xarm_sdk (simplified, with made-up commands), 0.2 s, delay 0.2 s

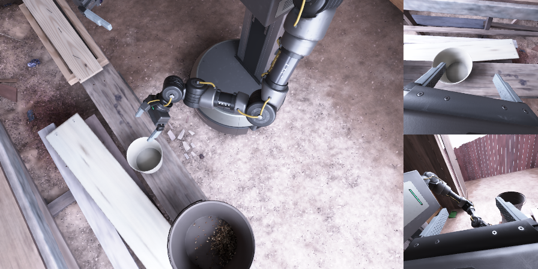R 490 -23 639, -35 93 -13, 94 34 -5, 110. L 600 111 201, 71 -1 -71, -14 -98 -12, 110. Camera 642 559 1293, -17 -26 -95, -81 58 -1
right.set_servo_cartesian([490.4, -23.4, 638.6, -157.5, -82.2, 87.7])
right.set_gripper_position(850)
left.set_servo_cartesian([600.4, 110.9, 200.7, -170.0, -44.0, -15.3])
left.set_gripper_position(847)

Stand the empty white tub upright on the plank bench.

finish()
